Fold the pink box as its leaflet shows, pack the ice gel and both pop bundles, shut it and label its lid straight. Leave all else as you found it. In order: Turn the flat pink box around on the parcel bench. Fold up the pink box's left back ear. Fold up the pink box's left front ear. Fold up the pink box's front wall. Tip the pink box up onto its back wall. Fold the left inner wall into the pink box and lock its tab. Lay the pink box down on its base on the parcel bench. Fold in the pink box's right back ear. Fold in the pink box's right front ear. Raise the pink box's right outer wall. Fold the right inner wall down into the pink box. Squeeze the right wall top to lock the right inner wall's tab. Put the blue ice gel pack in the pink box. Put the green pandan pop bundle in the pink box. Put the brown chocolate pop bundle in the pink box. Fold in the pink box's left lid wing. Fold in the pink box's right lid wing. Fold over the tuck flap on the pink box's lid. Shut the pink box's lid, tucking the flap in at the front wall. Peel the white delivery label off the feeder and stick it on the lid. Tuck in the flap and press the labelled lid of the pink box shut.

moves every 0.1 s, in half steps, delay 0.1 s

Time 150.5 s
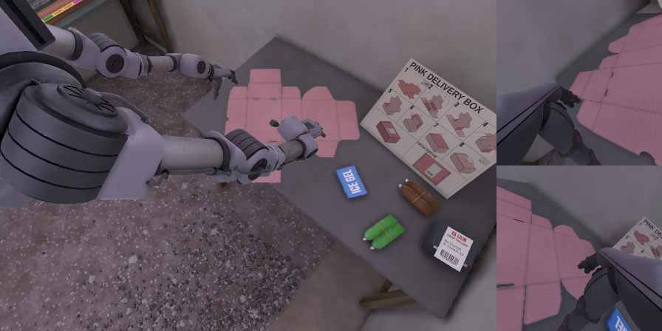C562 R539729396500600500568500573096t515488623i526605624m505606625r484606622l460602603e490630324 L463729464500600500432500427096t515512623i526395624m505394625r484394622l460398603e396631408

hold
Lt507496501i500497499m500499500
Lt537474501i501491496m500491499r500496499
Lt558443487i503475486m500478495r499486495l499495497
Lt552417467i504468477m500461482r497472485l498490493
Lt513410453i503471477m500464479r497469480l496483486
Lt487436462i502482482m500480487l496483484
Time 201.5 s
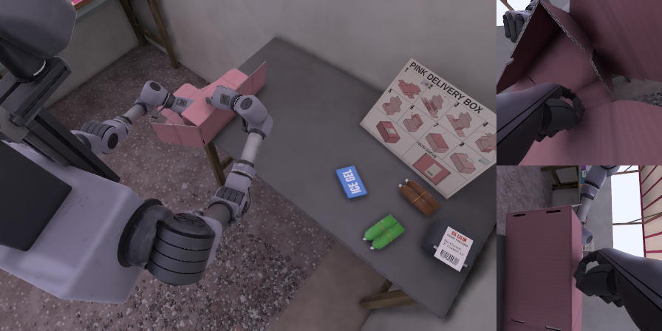C562 R466710436499555583401486508000t533578594i526609621m505540564r489537558l473536554e473700322 L425751441527596502407526525000t533422595i525405626m505460564r489463559l473464554e366688379

R502496499531492481500i500496502 L441474520503500501500i501493499
R503494501533492480500 L440478516502498499500i501488497
R501494497533492480500 L455488501497486495500i501487496
R501494497533492480500i500498501 L474498485492474489500i501492497
R501496497531492481500 L485504472488470486500i501493498
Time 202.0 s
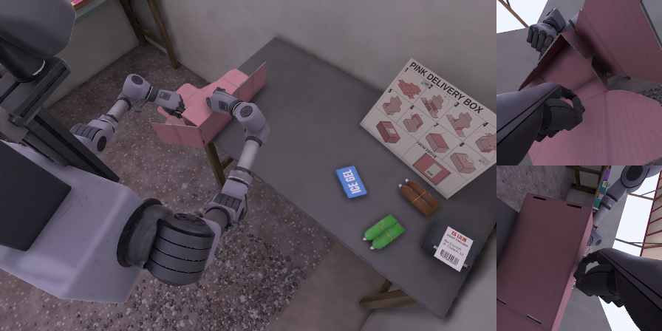C562 R465707436499531595400503498000t533578594i526608622m505540564r489537558l473536554e471702318 L412746443530595503406529516000t533422595i526394623m505460564r489463559l473464554e356692375

R500498496531492481500i500499500 L486500469485470485500
R498496496532492483500 L482496471484470483500
R500496496532492483500i500501500 L481494469482470483500
R500496496533492480500 L480492467482472483500
R500496496532492483500i500502499 L481490472482474483500
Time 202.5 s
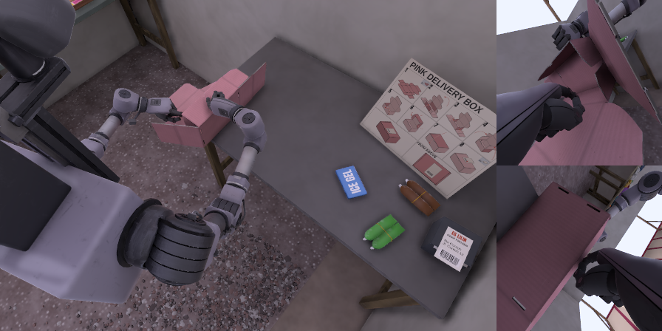C562 R465705436493505600402520493000t533578594i526607623m505540564r489537558l473536554e470703316 L408744435543590499411542486000t533422595i526390622m505460564r489463559l473464554e345700361

R500504496526496498500i500501499 L479490477480474483500
R502512495520500512500i500502499 L480490479479472482500
R503516494519502519500i500504499 L481492481479472482500
R503518494518502522500 L481494481480474483500
R503522494517502523500i501505498 L483494484480476483500
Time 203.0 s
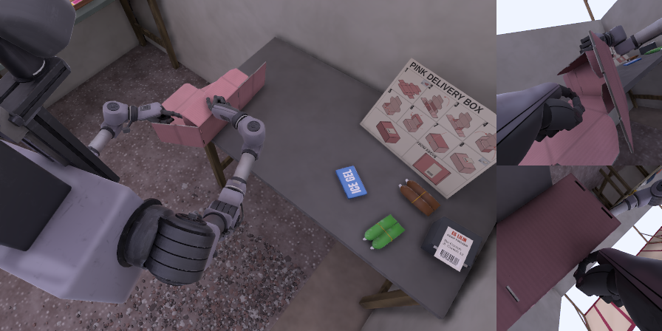C562 R465705435492486599401515494000t533578594i526607622m505540564r489537558l473536554e468704315 L404742430555583495423549459000t533422595i526390622m505460564r489463559l473464554e337704350

R502522495516502521500 L483492484479476482500
R502520495511502512500 L482494483479474482500
Rt500500501i500504498 L483494480479474482500
L484494479479476482500
L484494479479476482500
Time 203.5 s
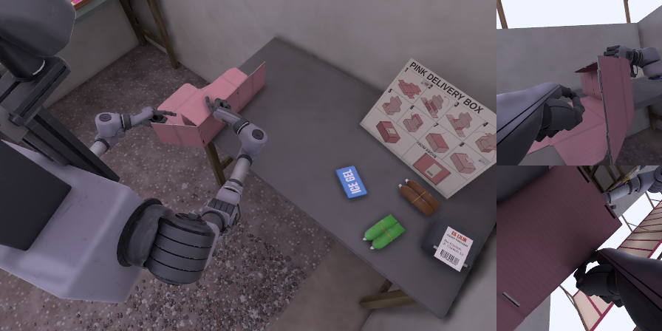C562 R466706435495477597400502495000t532578594i526610621m505540564r489537558l473536554e467704316 L400739426570571494445549432000t533422595i526390622m505460564r489463559l473464554e331705339

R501518493503502496500t501500501 L483494477479476482500
L484494474478476480500
L486492474478476480500
Rt501499501 L487492471478476480500
L485492467479476482500
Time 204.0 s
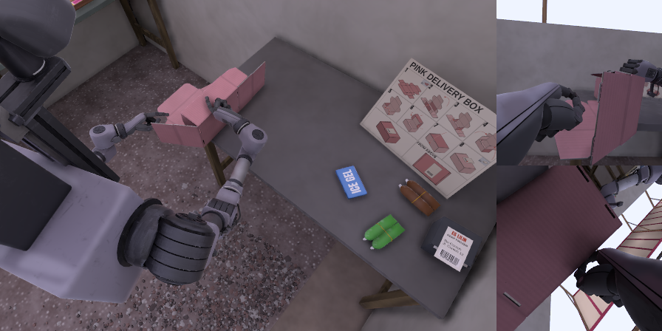C562 R466706435495477597400501495000t532579594i526610621m505540564r489537558l473536554e467704316 L397736421581559497467541415000t533422595i526390622m505460564r489463559l473464554e327706327

L486492465479476482500
L485490463478474480500
Rt501498501 L485490463478474480500
L485490458479474482500
Rt501498502 L485488458479476482500
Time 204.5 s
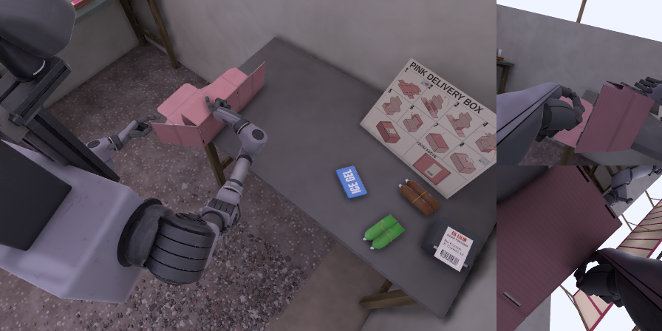C562 R466706435495477597400501495000t533578594i526610621m505540564r489537558l473536554e467704316 L393733413589545506494526404000t533422595i526390622m505460564r489463559l473464554e323704311

L485486454479474482500
L483486455480474483500
L481484451478474484500
L483484455481476485500
L489490470488484490500
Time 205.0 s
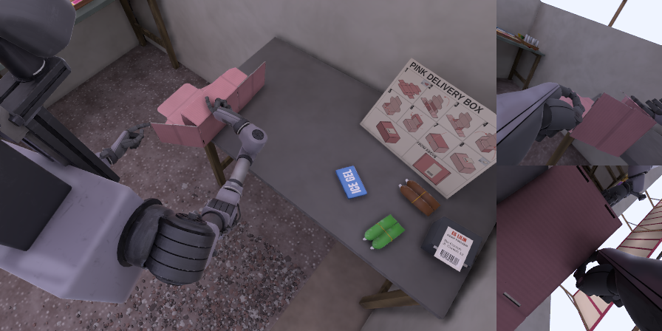C562 R466706435495477597400501495000t533578594i526610621m505540564r489537558l473536554e467704316 L389729402592534520519506402000t533422595i526390622m505460564r489463559l473464554e320699294

L495498487
hold
hold
hold
hold
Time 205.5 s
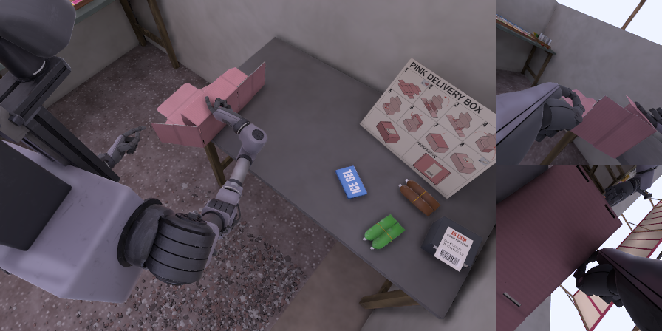C562 R466706435495477597400501495000t533578594i526610621m505540564r489537558l473536554e467704316 L388728400592532523524502403000t533422595i526390622m505460564r489463559l473464554e321699292

L498502496
L497502495
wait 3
Rt501498503 Lt500502502
Lt499516516i500502501m500502511r500502504l500501501
Lt494542529i500503502m500490540r501501527l501504515
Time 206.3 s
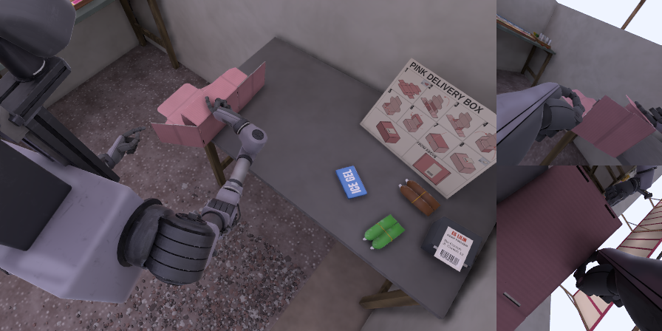C562 R466706435495477597400501495000t533578594i526610621m505540564r489537558l473536554e467704316 L387728400592532523524503403000t533425598i526390622m505461566r489463560l473464554e321698292

Lt489568529i500504503m500459558r499479555l499493541
Ri500503499 Lt486568516m500435548r496444558l493460553
Lt487552502m500443523r495431536l486432534
Lt492530495l488444511
Lm500488499l494472497
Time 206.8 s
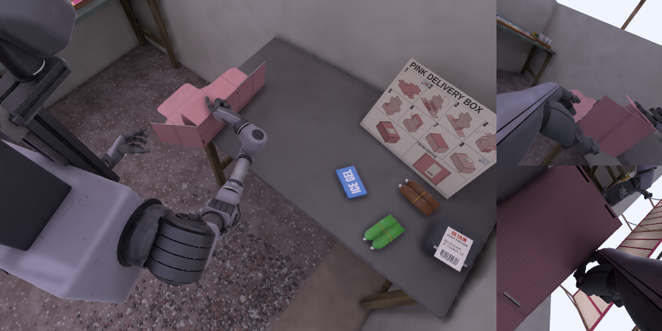C562 R466706435495477597400501495000t533578595i527611621m505540564r489537558l473536554e467704316 L387728400592532523524503403095t517506625i526395625m505398626r485402623l463409608e321698292

Lr499492498l498491497
hold
Ll499495497
Rt500498502 Lr500499500
hold
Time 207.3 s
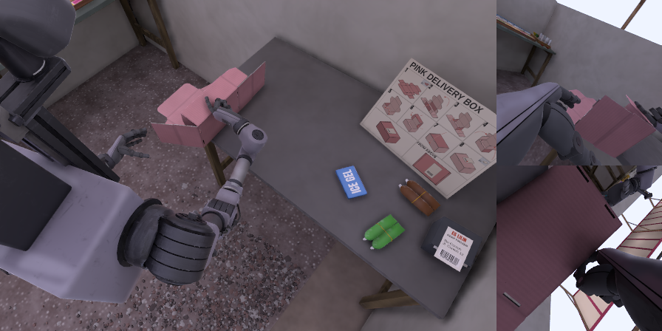C562 R466706435495477597400501495000t533578595i527611621m505540564r489537558l473536554e467704316 L387728400592532523524503403096t516512623i526395625m505394625r484394621l461401605e321698292

Ri500501499
hold
Ri500502499
hold
Rt501498502
hold
Rt501498501
hold
hold
hold
Rt501499502
hold
hold
Ri500503499
hold
hold
hold
Ri500502499
Rt501499501
hold
hold
hold
hold
hold
Rt501500501
hold
Ri500502499
Ri500501499
hold
Rt501499501
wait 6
Ri501503498
hold
Rt501498501
Ri501505499
hold
hold
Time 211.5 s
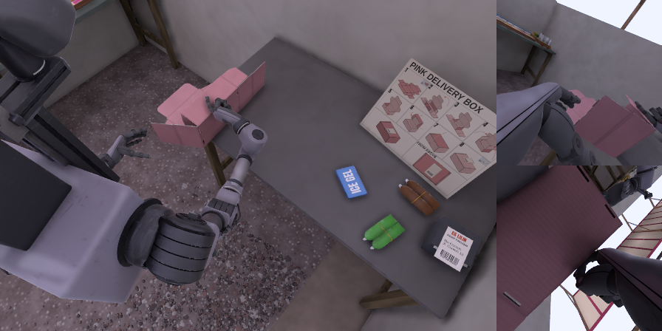C562 R466706435495477597400501495000t533578594i527612621m505540564r489537558l473536554e467704316 L387728400592532523524503403096t516512623i526395625m505394625r484394621l461399604e321698292

hold
Ri500503498
hold
Ri500502499
Rt501499501i500501499
hold
hold
hold
Rt500499502
hold
hold
Rt501499502
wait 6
Ri501504499
hold
hold
Rt501499501
Ri500502499
hold
hold
hold
hold
Ri500501499
hold
hold
hold
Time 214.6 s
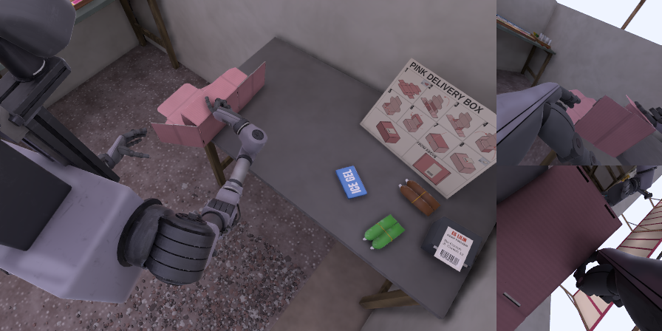C562 R466706435495477597400501495000t533578594i526610621m505540564r489537558l473536554e467704316 L387728400592532523524503403096t516512623i526395625m505394625r484394621l460399604e321698292

hold
hold
hold
Rt501499500
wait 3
R499516494500502491500t500499501 L514500475501500502500t499493502i500503501m500503500r500503500l501503501
R499516494496502488500 L527500454i499505501m500505500r501506500l501504502
R501516493494502485500 L539502445501502502500m500505500
R501516493494502485500 L545502453m500505500r500505500
Rt501499501 L552500470501502502500
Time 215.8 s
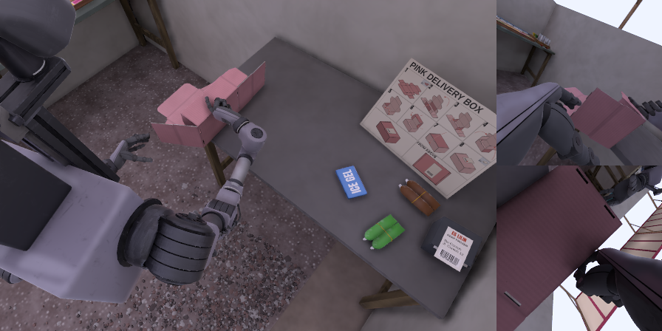C562 R465706435494481598400506495000t532578594i526610621m505540564r489537558l473536554e467704315 L394728391591533523523504403090t515506625i525404627m505399625r484399621l462405607e329698283

L553502490t500498500i500497498m500504500r500503500l500499500
L533502519500504500500t500497500i501494498m500501500
L509500547501504497500t500488502i500498500m500503501r500503500l500501500
Ri501503499 L494498562501504497500t500499500i501494498m500502500
L500498564t500499499i500497498m500503500r500503500
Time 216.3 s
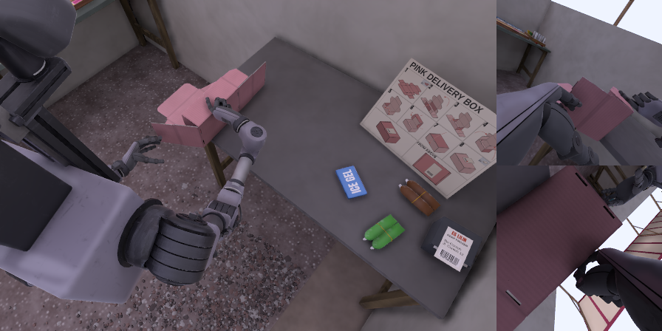C562 R465706435494482598400508495000t533578594i526610621m505540564r489537558l473536554e467704315 L402728395592533522521504402081t515499626i525403627m505403625r485403621l462405607e333703290

L507500560499502498500i500499499l500501501
L511500560501502497500t500500499i500503499m500502500r500502500l500502501
L516500560501502497500i500504500m500502500
Rt501500501 L519500558t500498500i500504500m500503500r500502500
L524500553499502498500t500497500i500501500m500501500l500501501
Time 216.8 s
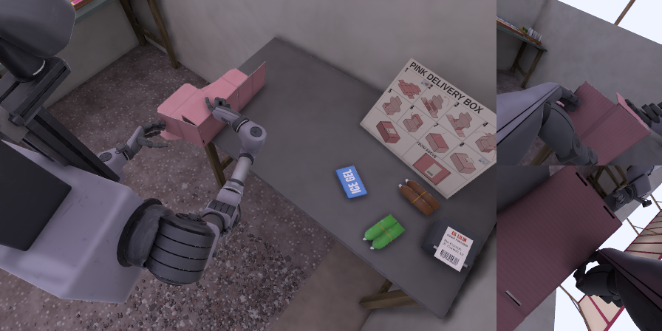C562 R465706435494482598400508495000t533578594i527611621m505540564r489537558l473536554e467704315 L406728412593530520519504402080t515500624i525405626m505406625r485406621l462408608e336708306

L529500550501502497500t500491501i500503501m500502500r500502500l500501501
L531502545500506500500t501484501i500506501m500504500
L531502538500512500500t501485500i500507500r500502500l500502501
Ri500501499 L532502531498514501500m500504500
L540502524498516501500t500511499i500498499m500499500
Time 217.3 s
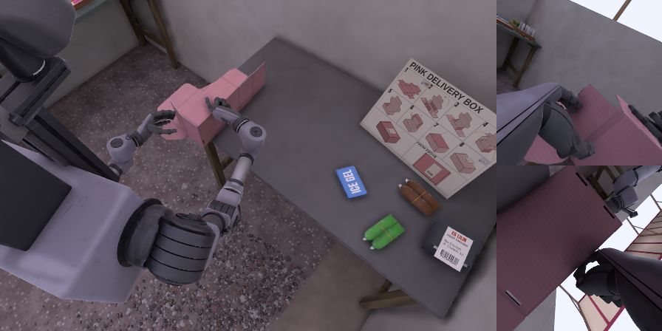C562 R465706435494482598400508495000t533578595i527611621m505540564r489537558l473536554e467704315 L414728424595529514513504401058t516484625i524412626m505411625r485409621l463409608e342711320

L550502514498524501500t499514500
L557502508498530501500i500495499
L539502504499522503500
hold
Rt500499501i501503499 L500502496500502500500i500499500
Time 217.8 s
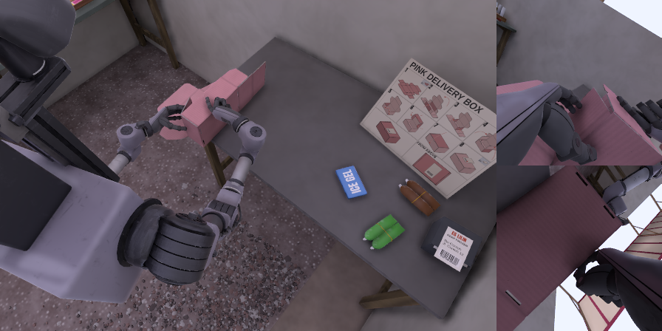C562 R465706435494482598400508495000t533578594i526610621m505540564r489537558l473536554e467704315 L425728426595530496495503400073t515497625i525408625m505410625r485409621l463410609e348711330

hold
Li500501500
L503502496500504500500i500504501m500502500r500502500l500501500
L513504495499516498500i500503501m500501500
Rt501499501 L525504491498528496500t500493500i499507501m500502500r500504500l501503500
